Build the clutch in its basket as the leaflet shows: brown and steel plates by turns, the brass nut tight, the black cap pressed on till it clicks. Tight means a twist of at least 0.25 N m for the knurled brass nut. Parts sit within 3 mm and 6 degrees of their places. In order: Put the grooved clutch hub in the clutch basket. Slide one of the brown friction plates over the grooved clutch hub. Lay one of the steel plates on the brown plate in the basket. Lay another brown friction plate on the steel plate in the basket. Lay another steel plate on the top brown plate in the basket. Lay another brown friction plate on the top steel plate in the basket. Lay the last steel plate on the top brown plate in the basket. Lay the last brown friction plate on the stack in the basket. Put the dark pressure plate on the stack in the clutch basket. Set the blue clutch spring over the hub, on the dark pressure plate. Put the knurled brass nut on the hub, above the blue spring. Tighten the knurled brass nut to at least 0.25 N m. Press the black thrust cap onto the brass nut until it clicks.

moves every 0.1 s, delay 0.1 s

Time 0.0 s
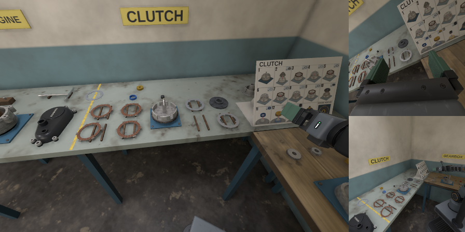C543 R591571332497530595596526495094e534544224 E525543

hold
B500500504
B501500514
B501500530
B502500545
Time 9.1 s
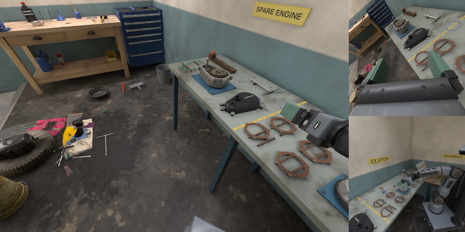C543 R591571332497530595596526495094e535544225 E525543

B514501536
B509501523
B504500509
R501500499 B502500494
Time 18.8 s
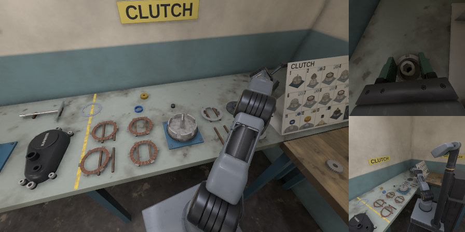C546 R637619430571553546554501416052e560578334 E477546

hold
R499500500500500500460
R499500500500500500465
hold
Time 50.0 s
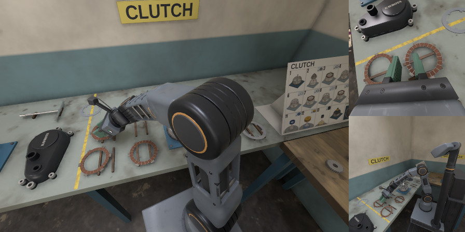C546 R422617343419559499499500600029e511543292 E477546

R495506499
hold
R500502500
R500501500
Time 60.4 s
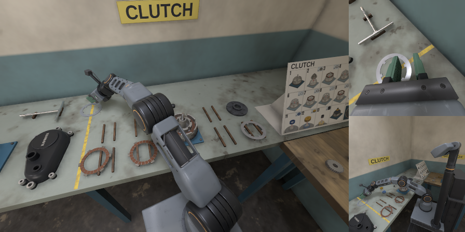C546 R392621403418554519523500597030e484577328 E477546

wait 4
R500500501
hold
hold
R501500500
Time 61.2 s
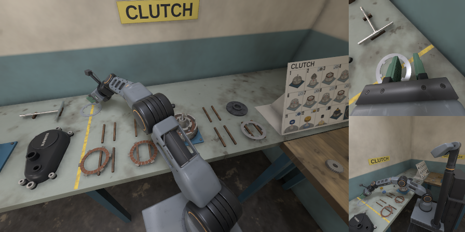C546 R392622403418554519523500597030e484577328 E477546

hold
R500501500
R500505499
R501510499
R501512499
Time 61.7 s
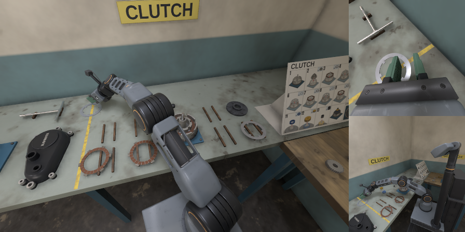C546 R392623403418554519523500597030e484577328 E477546

R500511500
R500508500
R500505500
hold
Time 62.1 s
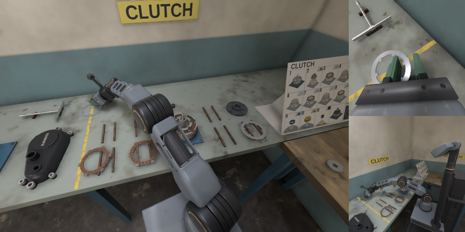C546 R392627403418554519523500597030e484578329 E477546

hold
R500501500500500500470
hold
hold
hold
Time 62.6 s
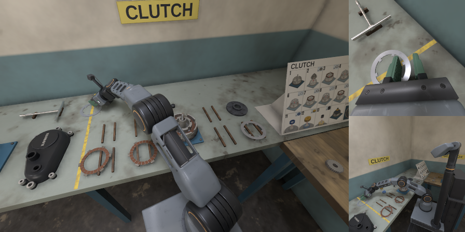C546 R392627402418554519523500597020e484578329 E477546

hold
R501501501
hold
hold
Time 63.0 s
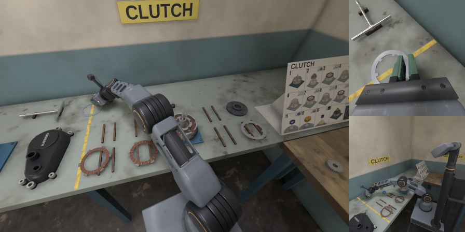C546 R392627403418554519523500597010e484578329 E477546

hold
R502492500500501500500
R506484498
R518478493501501500500
R532479489501502500500
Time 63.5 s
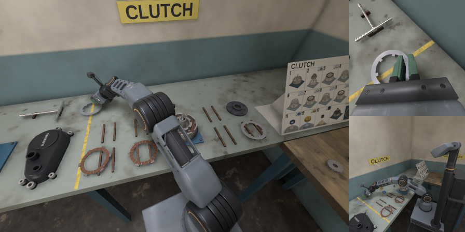C546 R396622401419554521524500597010e487573326 E477546

R543481487501503500500
R547484485500504500500
R550486484500504499500
R551486484500503499500
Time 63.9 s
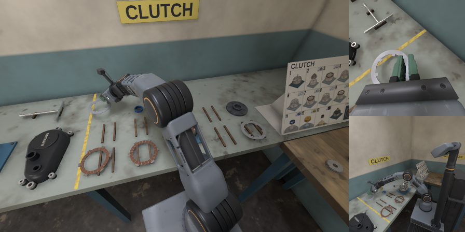C546 R415615395420554526530498595010e499557317 E477546

R550486484500503499500
R550487484501504499500
R550487484501504500500
R551486484500503500500
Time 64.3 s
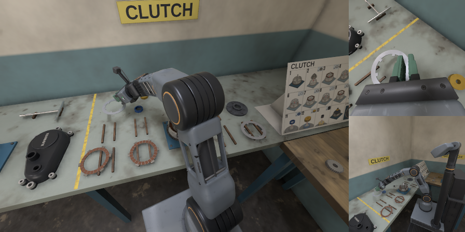C546 R437609389422554531535497594010e511546305 E477546

R550486484500503499500
R550486484501504499500
R550486485501504500500
R550486485500504500500
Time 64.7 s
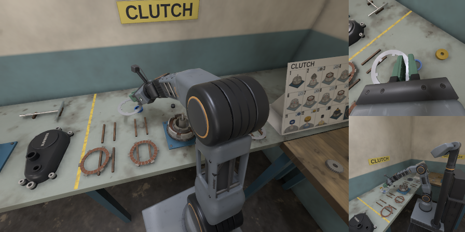C546 R458603382424553536540496591010e521541291 E477546

R550487485500504499500
R550486485500504499500
R550486485500503499500
R549486485501503499500
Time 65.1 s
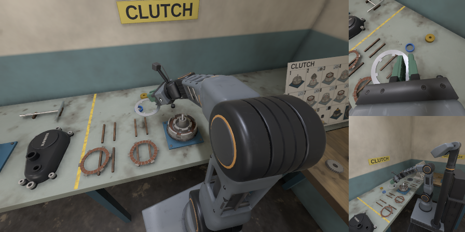C546 R480597375426554540545495589010e526539276 E477546

R548487486501504500500
R545489486500504500500
R540493488500503499500
R534497490500502499500
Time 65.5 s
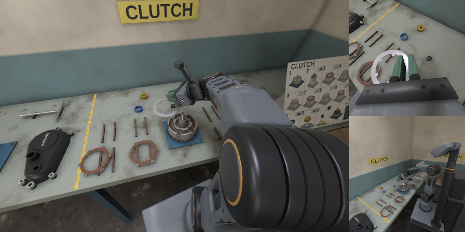C546 R499593369429554545550493587010e525540266 E477546

R526503493500502500500
R519509495
R516518495500501500500
R515527496
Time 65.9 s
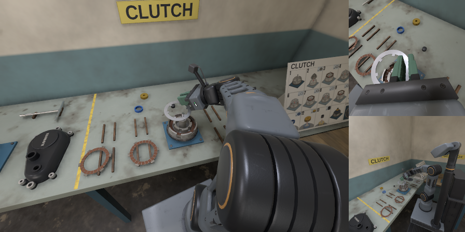C546 R508597366430554547551493585010e524540266 E477546

R512528497500501499500
R508523498
R504515498
R501508499
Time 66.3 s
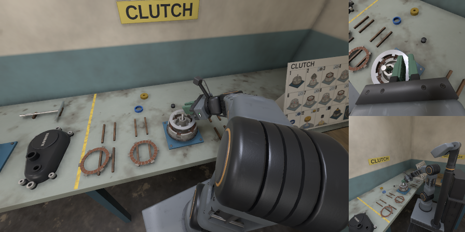C546 R512607365431554547552493585010e525539270 E477546

R500504500
hold
hold
hold
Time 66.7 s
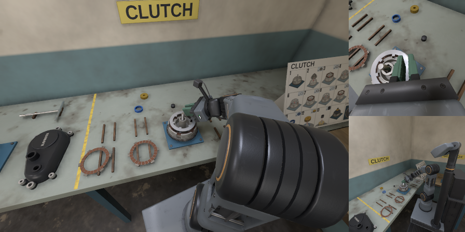C546 R512608365431554547552493585010e525539271 E477546

hold
R500503499
R500506499
R500506499
R500505499
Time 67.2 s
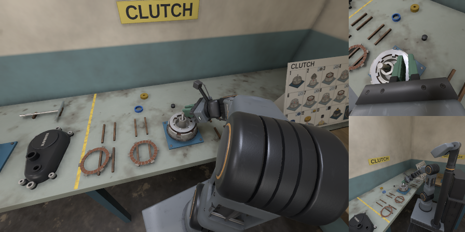C546 R512610365431554547552492585010e525539271 E477546

R500504500
hold
hold
hold
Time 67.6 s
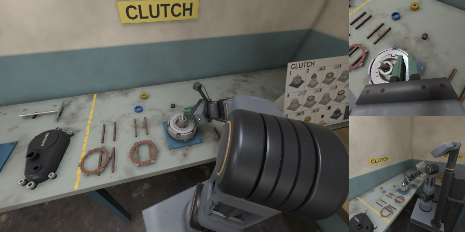C546 R512611365431554547552493585010e525539272 E477546

hold
R500500500500499501500
R500500500500499501512
hold
hold
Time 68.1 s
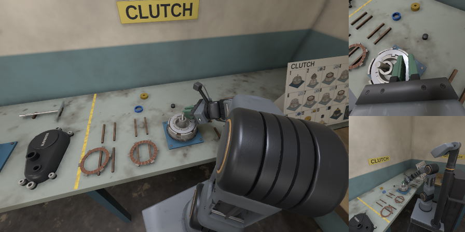C546 R512611365430554547552493585010e525539273 E477546

hold
hold
hold
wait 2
R500490500
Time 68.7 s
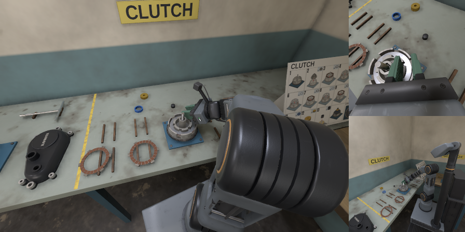C546 R512611365430554547552493585022e525539273 E477546

R500479500
R499470499
R498466500
R493471498500498499500
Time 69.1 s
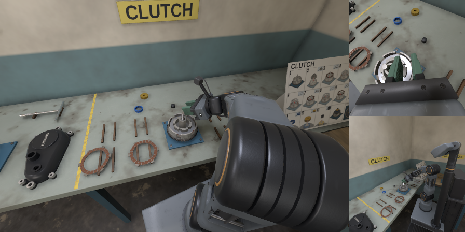C546 R512601364430554547552493585022e523540266 E477546

R487480496500496499507
R478492492499493499500
R470501488498490499500
R460506485498487499500
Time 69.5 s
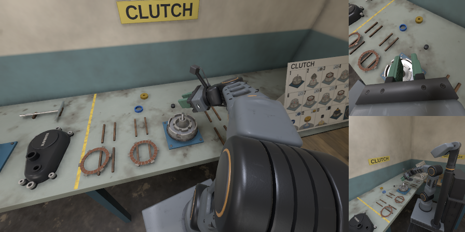C546 R505594362427556541545493589027e524540263 E477546

R454509482498485499500
R451512481498484498500
R451513481498484497500
R451514481497484498500
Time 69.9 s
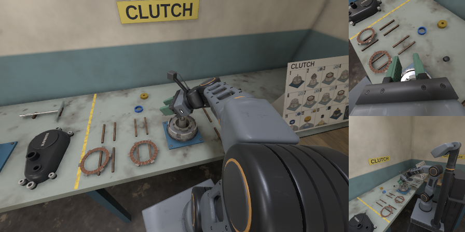C546 R485598355422559523524495597029e527540264 E477546

R451514481498484498500
R451514481498484498500
R452514481498484497500
R452515481498484497500
